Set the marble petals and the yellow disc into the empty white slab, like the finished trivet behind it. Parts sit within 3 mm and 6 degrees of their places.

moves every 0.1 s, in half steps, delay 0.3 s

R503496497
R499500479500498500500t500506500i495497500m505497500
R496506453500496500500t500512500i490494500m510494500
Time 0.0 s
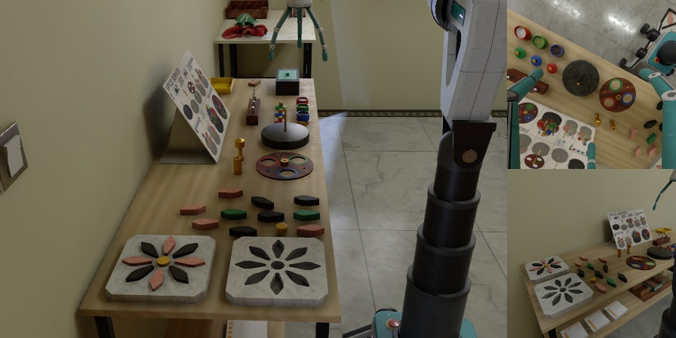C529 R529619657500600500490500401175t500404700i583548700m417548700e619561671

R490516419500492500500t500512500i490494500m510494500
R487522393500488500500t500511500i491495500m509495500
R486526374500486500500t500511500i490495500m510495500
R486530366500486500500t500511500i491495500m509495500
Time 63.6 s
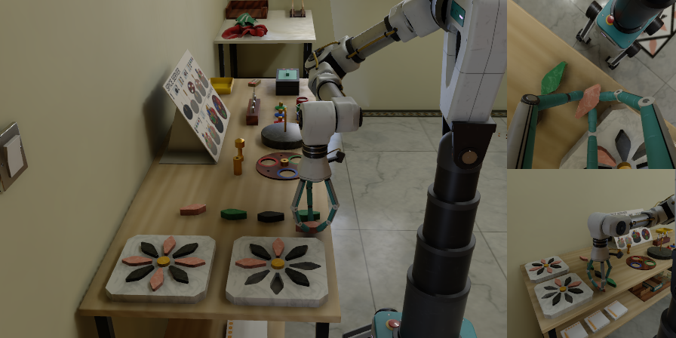C529 R531689521500600500508500400026t500479699i515511699m485511698e546616611

R480470364500508492500
R481484362500508492500
R482498371500508492500
R485510391500506494500
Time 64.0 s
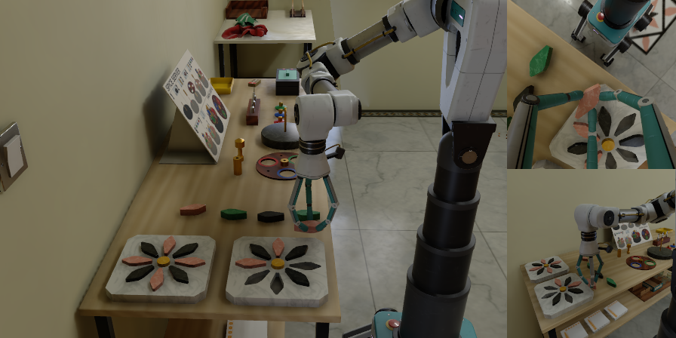C529 R529682505503600500504500400026t500478699i515510699m485510698e539614595

R489520416i485483492m513486494
R493520447499504498500
R497514470498502499500
hold
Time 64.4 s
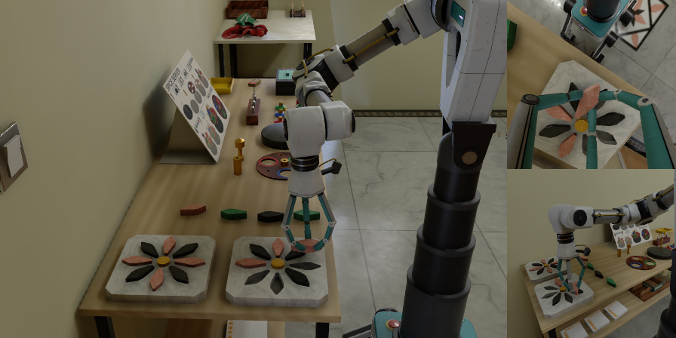C529 R526683486508600501501501400026t500478699i515510699m485510698e536614576

hold
Rt500519494i486483493m512486494
hold
hold
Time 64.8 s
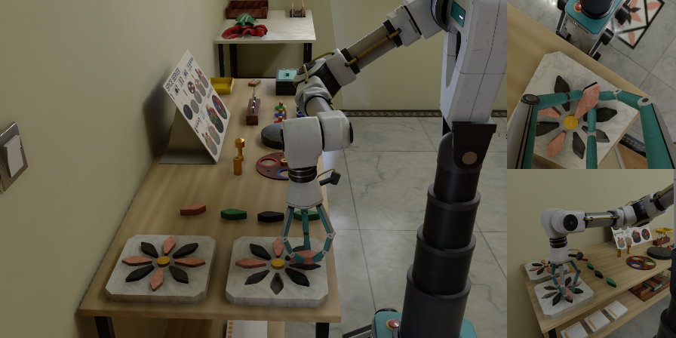C529 R526685483508600500500500400026t500478699i515510699m485509698e537615573

R504504501500496500500
R504512499500494500500
R504516499500494500500i487483493m511487495
R502516499
R499514498
R496512499
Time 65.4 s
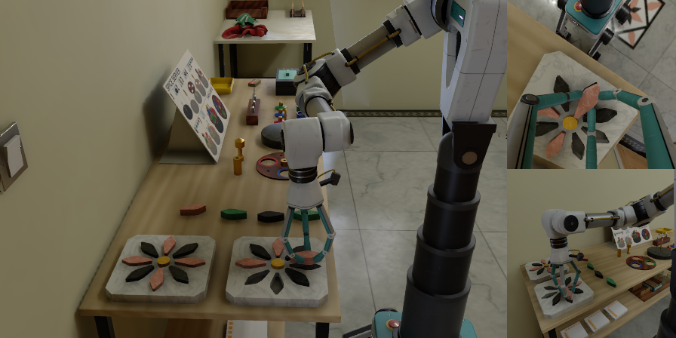C529 R526686483508600500502500400026t500477699i515509699m485509698e537615573

R499510498501500504500
R502510499500500508500
R507510498501500513500i488483493m510487495
R509508498500500515500
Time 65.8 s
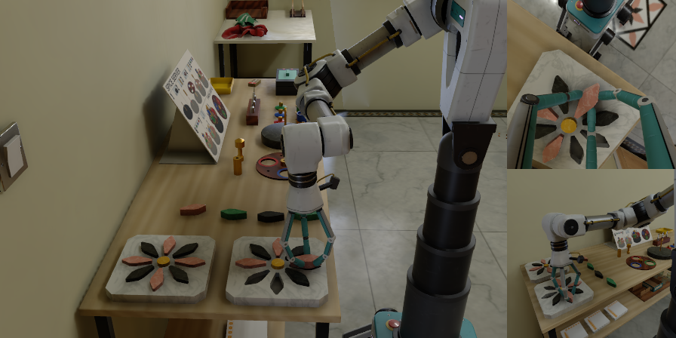C529 R525688483508600500503499400026t500477699i516509699m485509698e537616573

R507506498
Rt500520494i488483494m509486496
R502500499
hold
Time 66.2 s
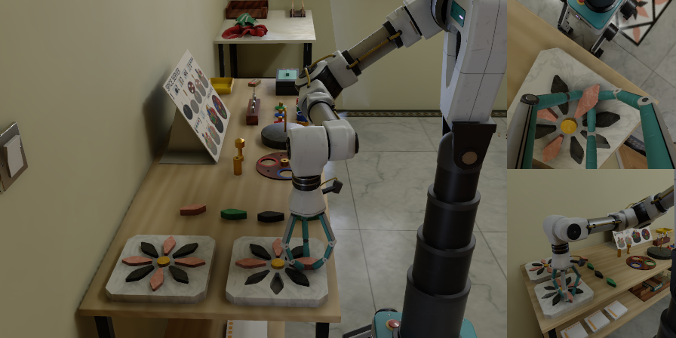C529 R526690483502600500503500400026t500477699i516509699m484509698e538617574

hold
Rt500510497i494491497m505493497
R501500498t500499500i499500500m501500500
Ri501500500m499500500
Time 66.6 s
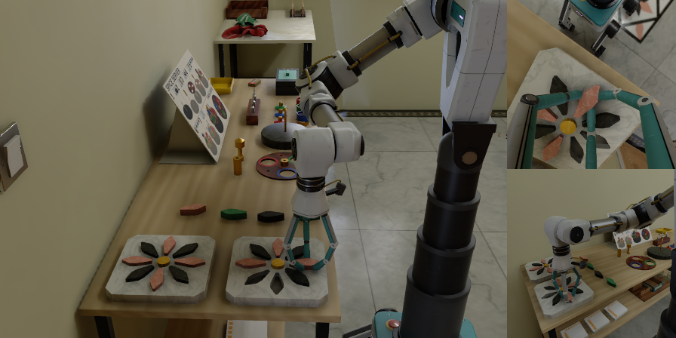C529 R526690483500600500503500400027t500477699i516509699m484509699e538617574

Rt500499500i502501500m498501500
R502500501t500498500i502500500
R502498501t500497500i502501500m497501500
R502486499t500494500i507503500m494503500
R502470501t500494500i507504500
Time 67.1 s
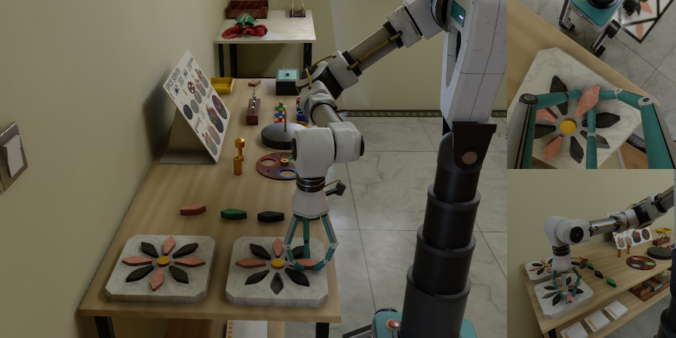C529 R526690483500600500503500400031t500475700i517511699m482510699e538617574

R494456515t500499500i505502500
R486450536t500502500m498501500
R474456568500502500500
R464464596502504501500
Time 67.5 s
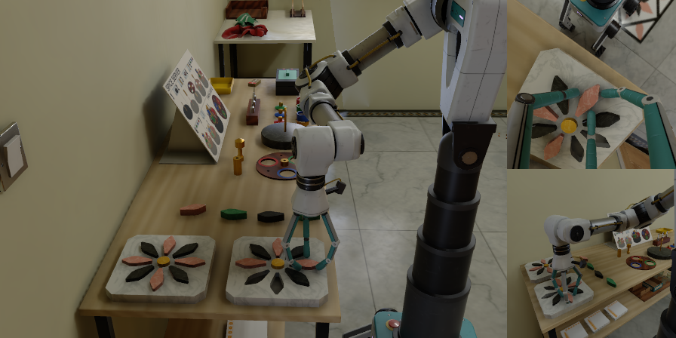C529 R526688483500600500503500400045t500469700i524514699m477513699e538616575

R458478613
R456488621500504500500
R453496622500504500500e514476611
R451502624500506500500e519476608
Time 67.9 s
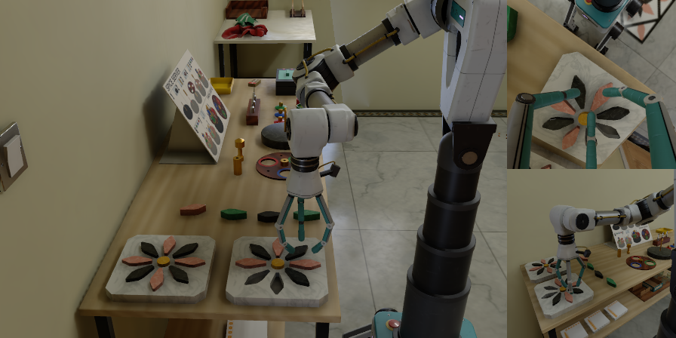C529 R521682494500600500502500400044t500471699i525514699m475514699e537613587

R451508624e522476603
R453514622502504501500
R457518615502504501500
R463520602
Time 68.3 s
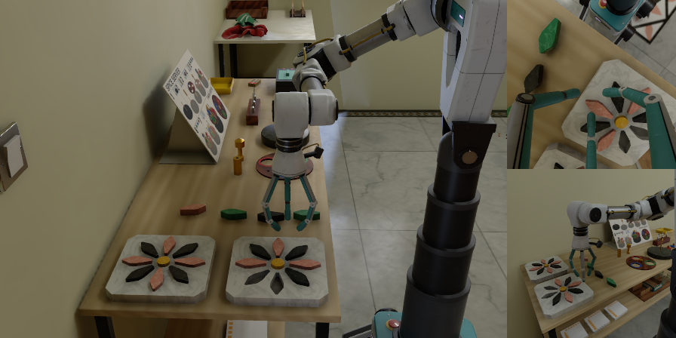C529 R513681514500600500499500400044t500471699i525514699m475514699e539610605

R470524581500504500500
R478526558
R487520532
hold
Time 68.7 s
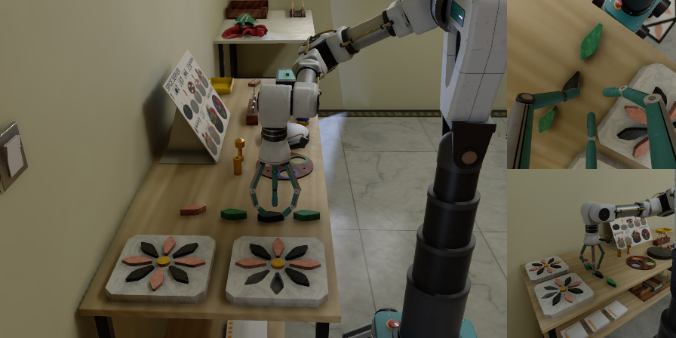C529 R506684533500600500497500400044t500471699i525514699m475514699e544608617

hold
hold
hold
R502512499
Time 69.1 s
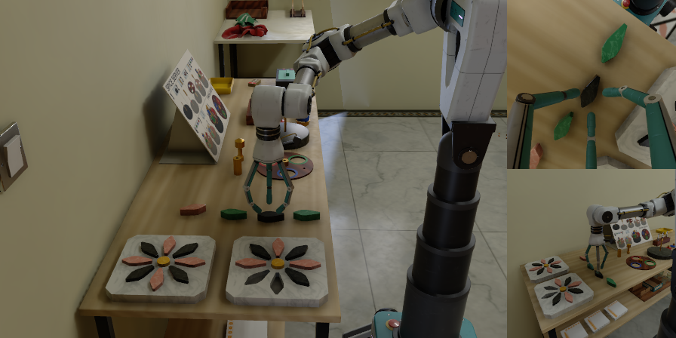C529 R504687538500600500496500400044t500471699i525514699m475514699e546608620

R502524499
R504534499
R502530499
R502522499
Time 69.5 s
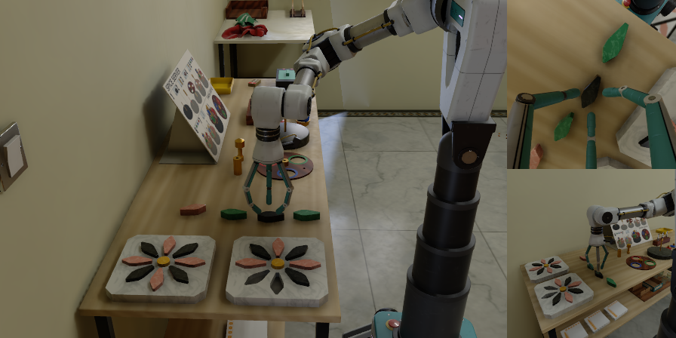C529 R504689538500600500496500400044t500471699i525514699m475514699e546609619

hold
hold
hold
hold
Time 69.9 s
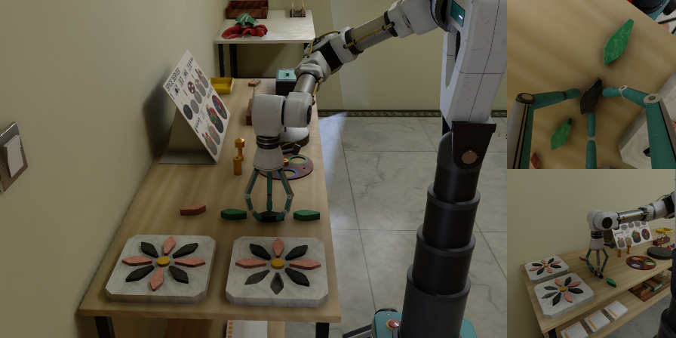C529 R504693538500600500496500400044t500471699i525514699m475514699e547610619

Rt500505500i496498500m504498500
hold
Rt500505500i496498500
Rt500505500i496498500m503498500
Rt500505500i496498500m503498500
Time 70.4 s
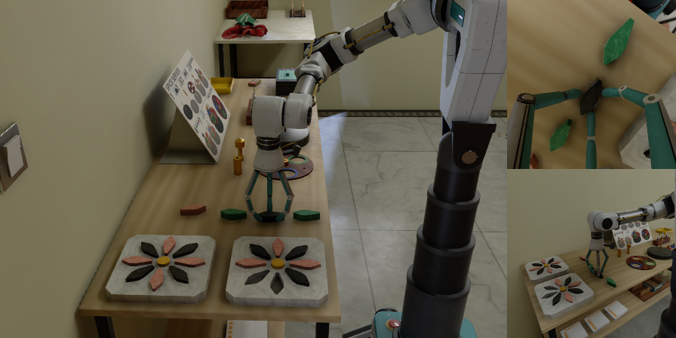C529 R504694538500600500496500400037t500475699i522512699m478512699e547610619

Rt500500499i496498500m499500500
Rt500504499i495497499m505497499
R501498498t500511497i488492496m513492496
Rt500518495i482489493m521488493
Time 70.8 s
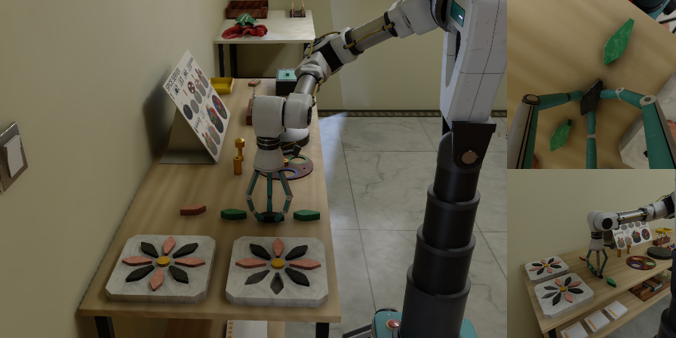C529 R504694538500600500496500400033t500478700i519511700m479512699e547610619

Rt500518494i482488492
R501490498i484488493m517487493
R501476498i485487493m516486493
R499460487500496500500t500516495
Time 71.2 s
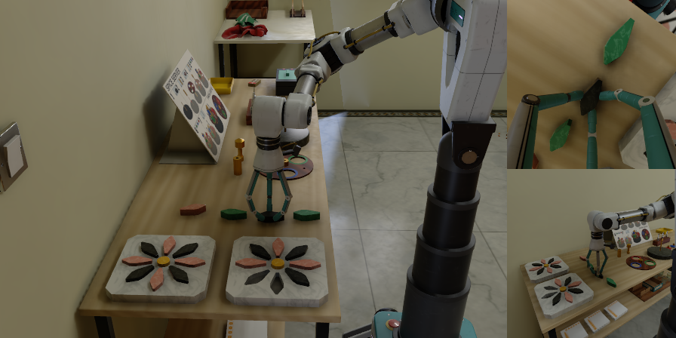C529 R504694538500600500496500400027t500479699i516511699m483512699e547610619

R499448467500490500500
R495446434502480501500
R491450400501470502500
R488460373501462502500i486486494m515486493
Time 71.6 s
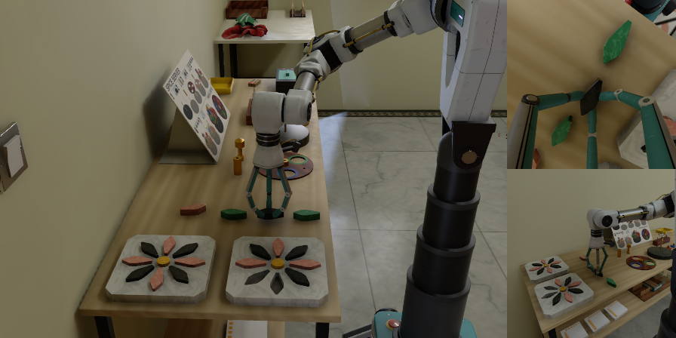C529 R504689537500600499498499400027t500479699i515511698m483511699e546609618

R488470358501456504500e446482391
R488478352498454506500e450482383
R488486352498454506500
R487492352497454505500i487486494m514485494
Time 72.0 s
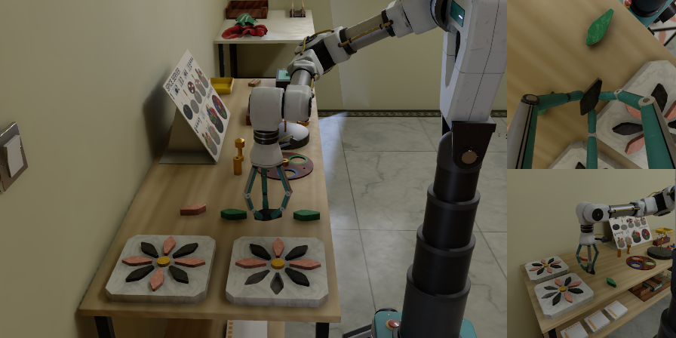C529 R502682520499600500517500401027t500478699i515510698m483511698e537606604

R486496351497454505500
R486500358496454507500
R488506366496458507500
R490512388497464505500
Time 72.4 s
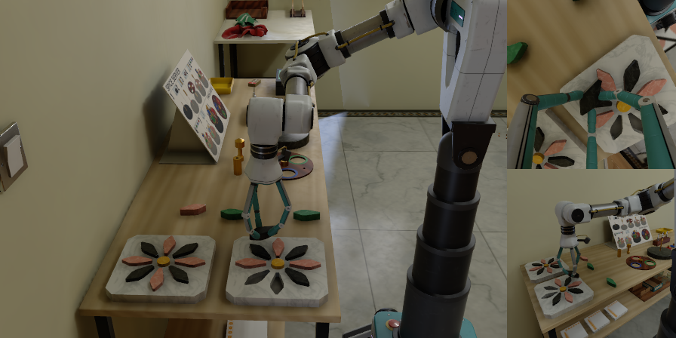C529 R499681496496600498541500409027t500478699i516509698m483510698e531604584

R492518411497472503500
R495518441497482503500
Ri488486495m513485494
hold
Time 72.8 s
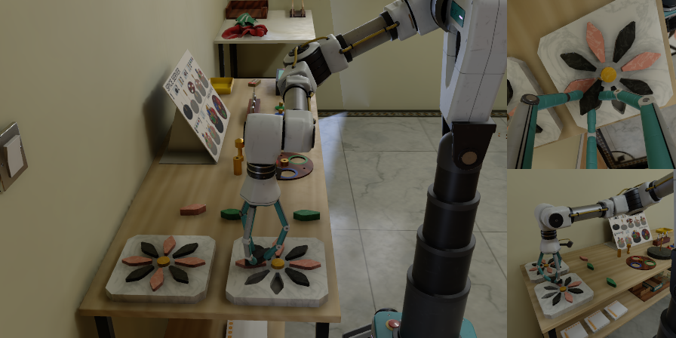C529 R497683477495600496560500420027t500478699i516509698m483510698e530603566

hold
hold
R502506499
R502512499500502500500
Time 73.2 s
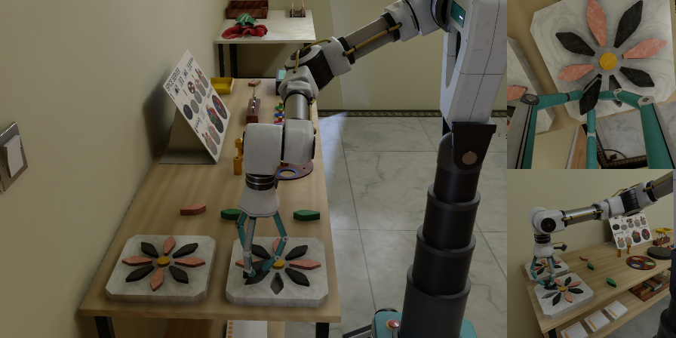C529 R496685473494600495563500422027t500478699i516509699m483510698e531603563

R502516499i489486495m513485494
R502516499
R504512501
R506510502
R506510502502500499500
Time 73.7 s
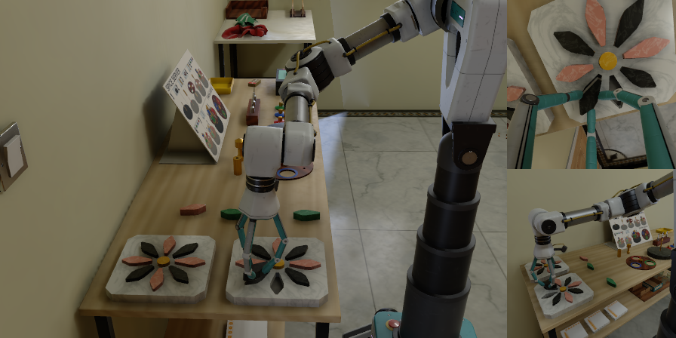C529 R497687472494600495562500422028t500478699i516509699m483510698e531604563

R502510499505500495500
R499510496508500492500i490486495m512485494
R497508495509500490500
R497504497508500492500
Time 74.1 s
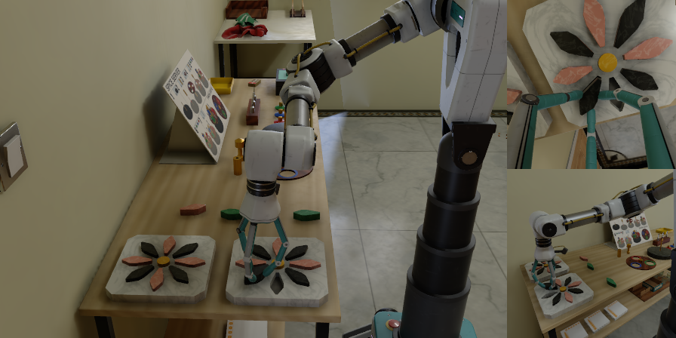C529 R497689473494600495562500422028t500477699i516509699m483509698e532605562

hold
R501498498
hold
R502498499i491486495m511485495
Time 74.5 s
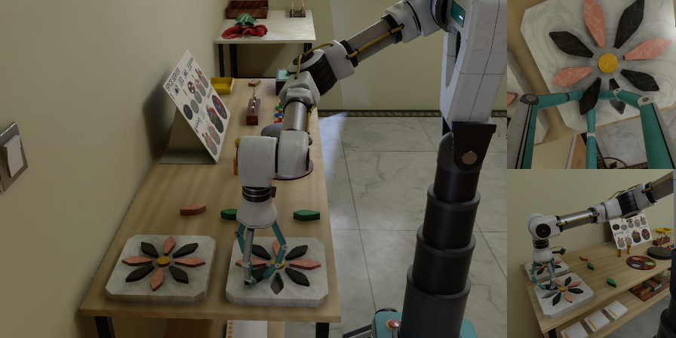C529 R497690473499600500562500422028t500477699i516509699m483509698e532604557

hold
R502500499t500509498i495493498m505492498
Rt500501500i500501500m500501500
Rt500499500i501501500m499501500
Rt500499500i502501500m499501500
R500500500t500498500i502500500m498500500
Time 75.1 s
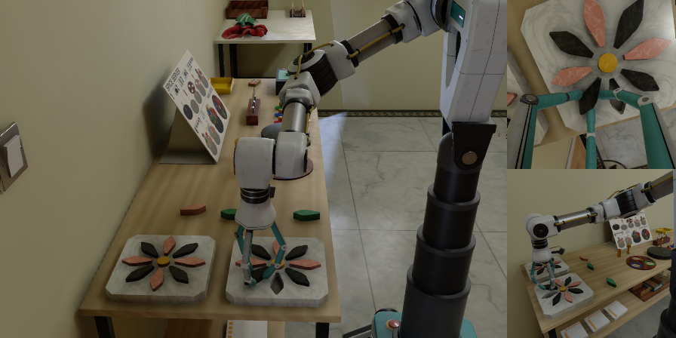C529 R497691473500600500562500422029t500476700i517509699m482510699e532604557

Rt500497500i502500500m498501500
R502492501t500495500i504501500m497501500
R502478499
R496462509500502500500t500498500i504502500m498501500
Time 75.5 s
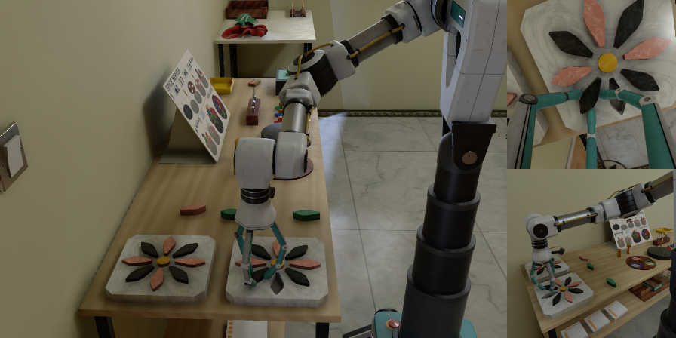C529 R497691473500600500562500422034t500474699i519510699m480511699e532604556

R485452527500504500500t500501500i503502500m498501500e484474531
R469454556500508500500i502502500m498502500e480472553
R453462585500512500500
R441472606500514500500
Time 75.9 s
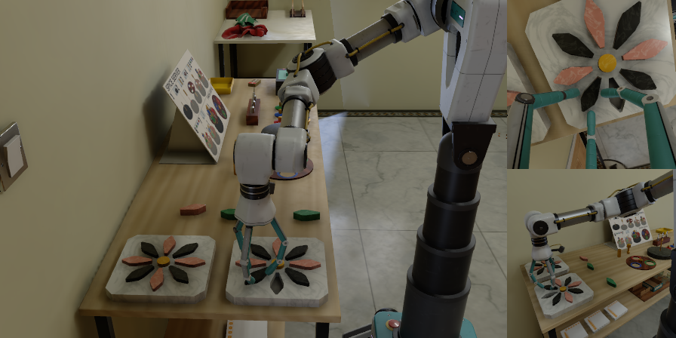C529 R496686474500600500562500421042t500471699i523512699m477512699e531602558

R435480619500516500500i500501500
R432486623500516500500
R432492625500516500500
R430496624500516500500
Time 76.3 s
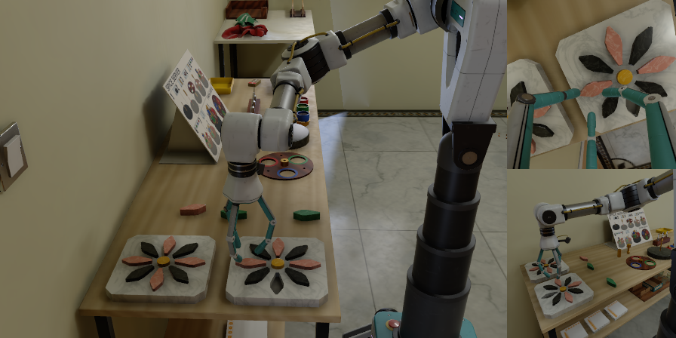C529 R487681489499600500556500417043t500472699i524514699m476514699e528599571

R430500624500516500500
R430504622500516500500
R430506622502516501500
R433510621502516501500e504486549
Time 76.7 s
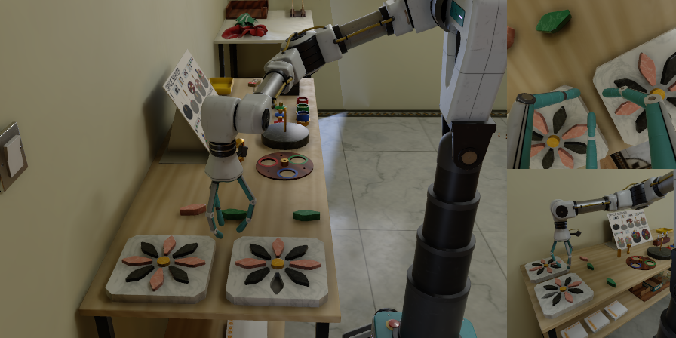C529 R476681509500600500548500412043t500472699i524514699m476514699e528598585

R432512623502516501500
R434514617500516500500
R438516610500516500500
R446518593500514500500
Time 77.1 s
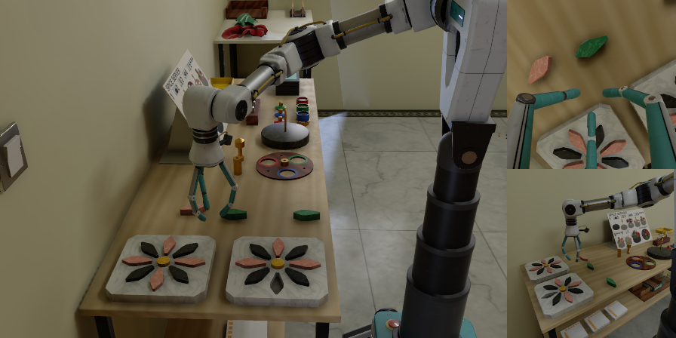C529 R464682529500600500540500408043t500472699i524514699m476514699e529596594

R460522572
R475518547501506502500
R488512524
hold
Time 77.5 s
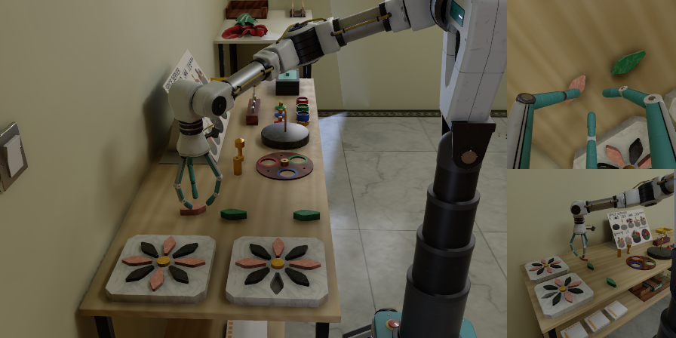C529 R455686545500600500533499406043t500472699i524514699m476514699e530596597

hold
hold
R502498499
R502500499
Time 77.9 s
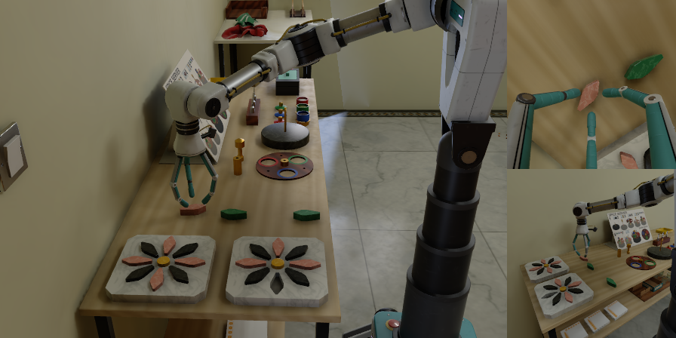C529 R453687549499600500532500405043t500472699i524514699m476514699e530596597

R502512499
R502524499500498500500
R505532497
R503530497
R503520497
hold
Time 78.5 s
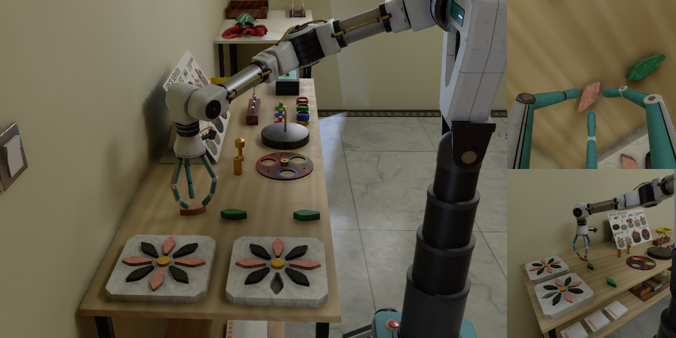C529 R453690549500600500532500405043t500472699i524514699m476514699e531598596

R502502499
hold
hold
Rt500503500i498499500m501499500
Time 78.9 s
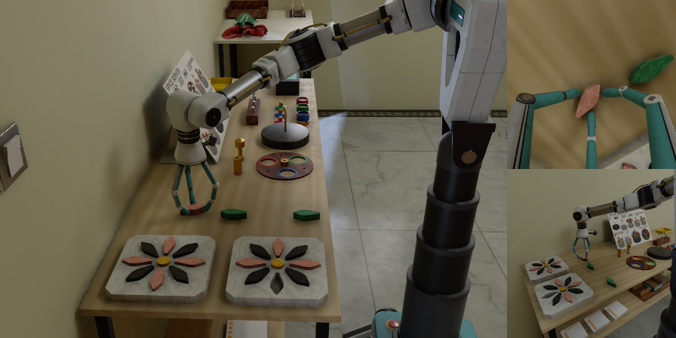C529 R453693549500600500533500405043t500472699i524514699m476514699e531599595

Rt500505500i496498500m503498500
Rt500505500
Rt500505500i497498500m503498500
Rt500505500i497498500m503498500
Rt500501500i497498500m503498500
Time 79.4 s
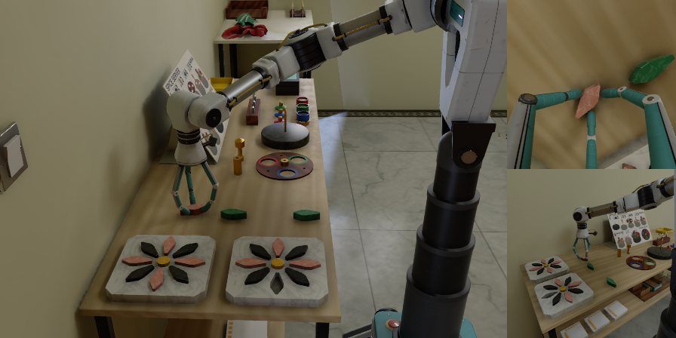C529 R453694549500600500533500405036t500476699i521512699m478512699e531599595

Rt500502500i499499500m501500500
Rt500508497i492495497m508495497
Rt500515495i484490494m515491494
Rt500517494i480487492m520488493
R502494499m518487493
R502484499i483487493
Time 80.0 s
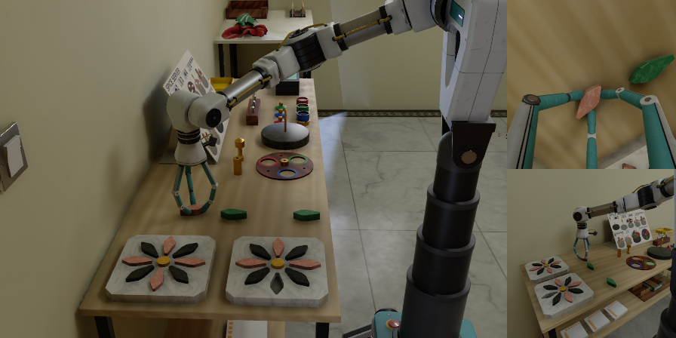C529 R453694549500600500533500405030t500480699i518512699m482512698e531599595

R503470495500502500500m515487494
R513456481500512500500
R527450460500526500500
R545452431500546500500e496492501
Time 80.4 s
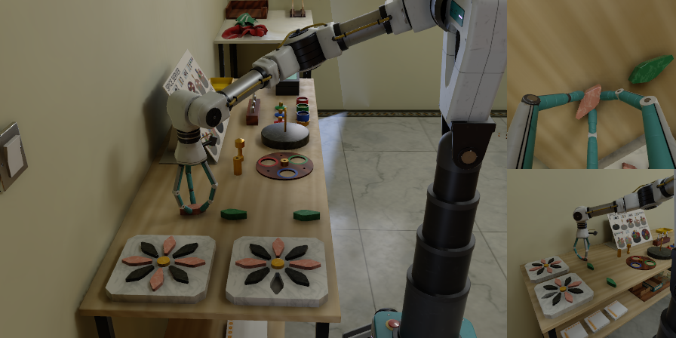C529 R454692549500600500532500405028t500480699i517512698m484512698e531599596

R561458409501560498500i484486494m514486494
R572466393501572498500
R576474384501576496500
R577482382499578496500
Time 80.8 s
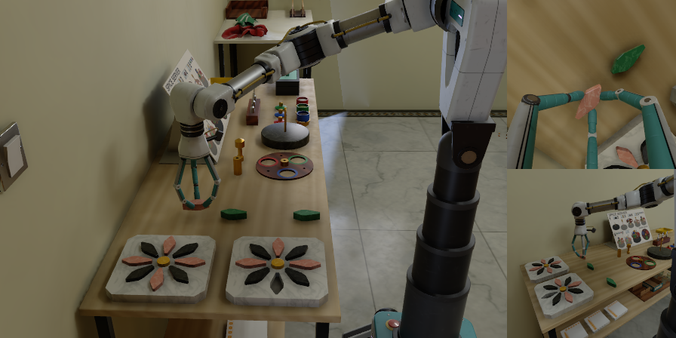C529 R459685540500600500512500401028t500480699i516511698m483511698e531597597

R577484382499580496500i486486494
R579490382497580497500
R579490382497580497500e506532446
R579494382497580497500
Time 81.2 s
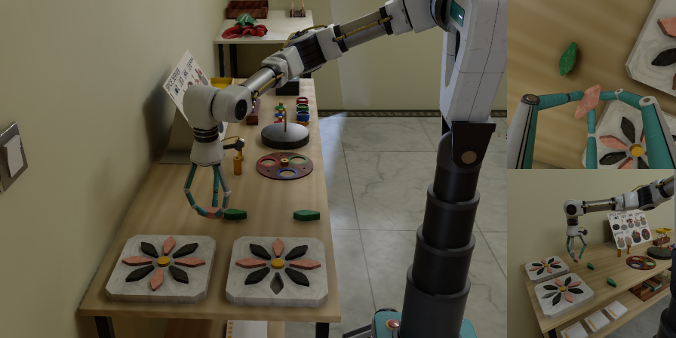C529 R471682522501600500471500404028t500479699i516511698m483510698e531601591

R579494382497580495500
R579498382497580497500i486485494m514486494
R578498384497580497500
R580502385496580499500
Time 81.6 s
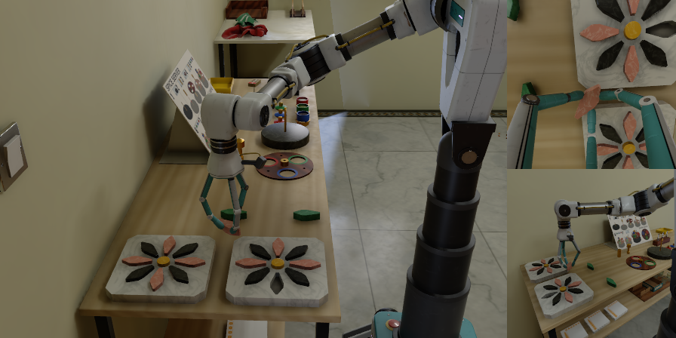C529 R484681503502600497432500426028t500479699i516511698m483510698e532607581

R580504385496580499500
R575506389496574499500
R568510400496568499500i486486494m513486495e531534430
R554514419496556499500
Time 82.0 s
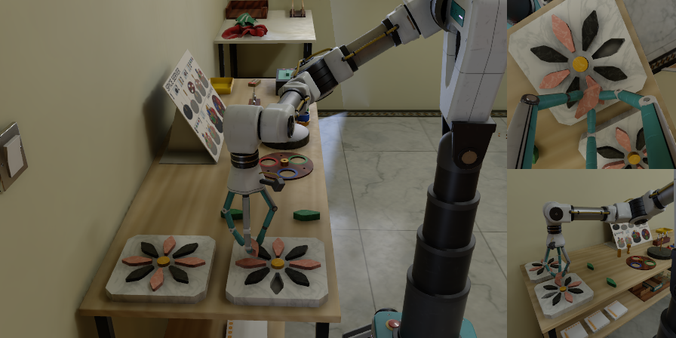C529 R496681484502600494407500462028t500478699i517510698m483510698e536614570

R541518440498542501500
R526512463
R513506481499512502500
R506500491
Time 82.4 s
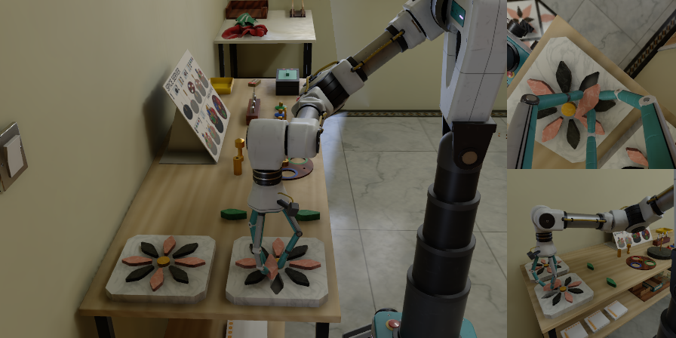C529 R505683470500600492400500495028t500478699i517510698m483510698e541619560

Ri487485494m512486494
hold
R502498501
hold
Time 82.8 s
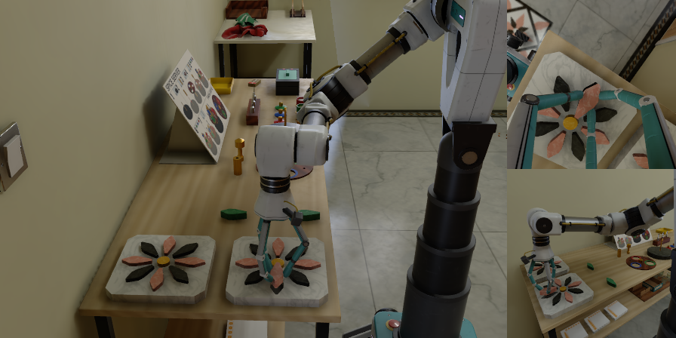C529 R507685468499600492400499500028t500478699i517509698m483509698e543621558

hold
R502498501
R502498501
hold
hold
Ri488486494m511486495
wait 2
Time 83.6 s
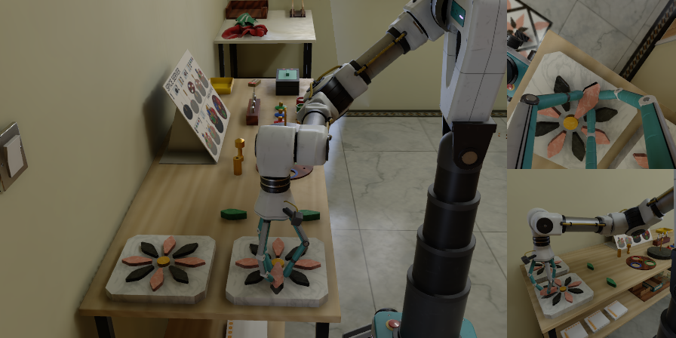C529 R507685468499600492400499500028t500478699i517509698m483509698e543621558

R501504498501496498500
R501512496501494498500
R501516496
R501516498
R501512502
R501510504i489485495m510486495
R501510502504500501500
